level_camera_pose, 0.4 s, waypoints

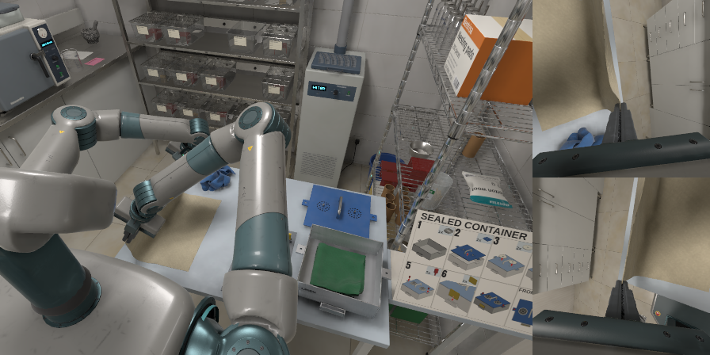R -414 773 561, -51 85 13, 82 52 -21, 2. L -341 774 854, -50 85 13, -83 -52 21, 2. Base. Camera 912, 1 68 74, 100 -2 0
R397693390449585513582552479002 L415694463450585513417448521002 B500500500

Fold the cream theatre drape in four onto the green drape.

R406699389447584513581555480003 L423699462447584513419446520003
